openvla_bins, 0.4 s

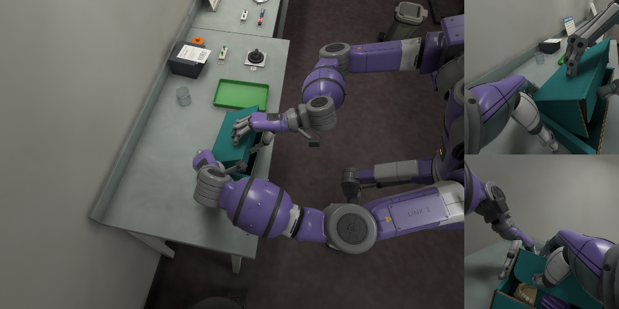R 36 -25 740, -52 59 62, -85 -44 -29, 36, tips 16 22 124, 21 71 125, 4 74 125, -12 79 122. L -40 40 792, 31 25 92, 62 68 -39, 96, tips 15 13 123, 21 -107 124, 4 -106 126, -12 -107 121. Base. Camera 765, -1 -49 -87

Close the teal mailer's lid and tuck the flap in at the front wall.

132 135 138 133 112 136 86 127 126 128 128 129 128 128 127 128 128 127 128 128 128 128 128 128 128 255 128 128 128 128 128 128 128 128 128 128 128 128 128 128 128
